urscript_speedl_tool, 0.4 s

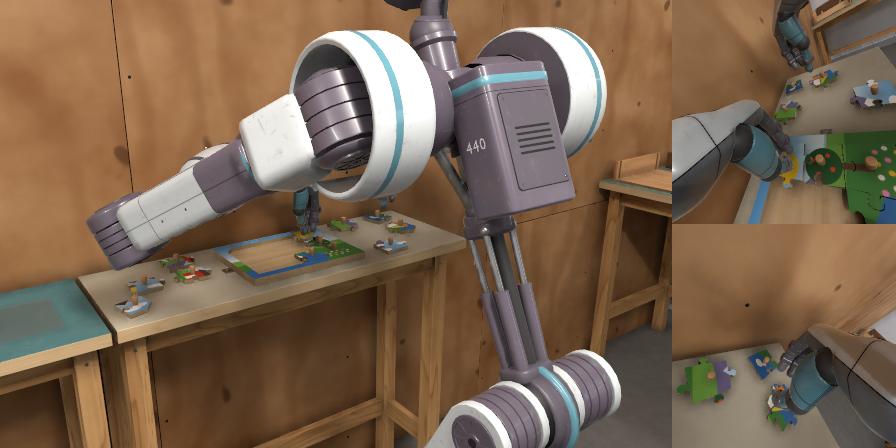R 134 463 1672, 1 100 3, 27 -3 96, 34, tips 22 31 154, 33 85 155, 9 85 155. L -83 506 1553, 5 100 4, -43 6 -90, 1, tips 22 -47 153, 34 -70 155, 9 -67 154. Base. Camera 552, 0 31 95, 100 1 0

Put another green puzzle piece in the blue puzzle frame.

speedl(in_tool([0.000, 0.000, 0.000, 0.00, 0.00, 0.00]), a=5) # right
rq_move(182) # right
set_thumb([0.000, 0.000, 0.000]) # right
set_index([0.000, 0.000, 0.000]) # right
set_middle([0.000, 0.000, 0.000]) # right
speedl(in_tool([-0.001, 0.001, 0.008, 0.00, 0.00, 0.00]), a=5) # left
rq_move(255) # left
set_thumb([0.000, 0.000, 0.000]) # left
set_index([0.000, 0.000, 0.000]) # left
set_middle([0.000, 0.000, 0.000]) # left
set_base([0.000, 0.000, 0.000])
